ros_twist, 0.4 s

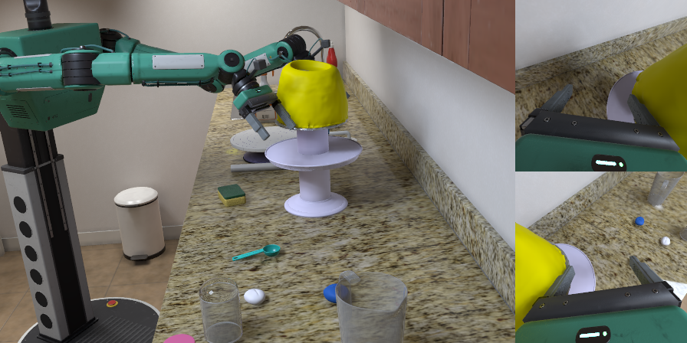R 915 -36 271, 68 -11 -72, -11 -99 4, 106. L 936 285 269, 68 -1 -73, -5 -100 -4, 106. Base. Camera 1639 -1302 687, -50 80 -34, 86 51 -8

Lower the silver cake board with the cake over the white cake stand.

right_twist: {linear: {x: 0.002, y: 0.000, z: -0.129}, angular: {x: 0.00, y: 0.00, z: 0.00}}
right_gripper: {position: 0.110}
left_twist: {linear: {x: 0.002, y: 0.001, z: -0.132}, angular: {x: 0.00, y: 0.00, z: 0.00}}
left_gripper: {position: 0.110}
cmd_vel: {linear: {x: 0.000, y: 0.000}, angular: {z: 0.000}}
